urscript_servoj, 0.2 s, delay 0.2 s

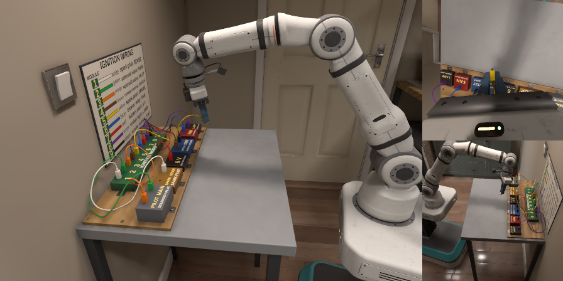R joints -8 29 72 -10 88 -20, 622 43 1016, -13 -20 -97, -50 86 -11, 11. Torso joints 364. Base. Camera 279 785 1350, 36 -81 -46, -92 -39 -4
servoj([-0.1455, 0.5034, 1.2565, -0.1755, 1.5406, -0.3523])
rq_move(231)
set_torso([0.364])
set_base([0.000, 0.000, 0.0000])

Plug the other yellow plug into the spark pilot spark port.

servoj([-0.2592, 0.4533, 1.2855, -0.0659, 1.2375, -0.1316])
rq_move(255)
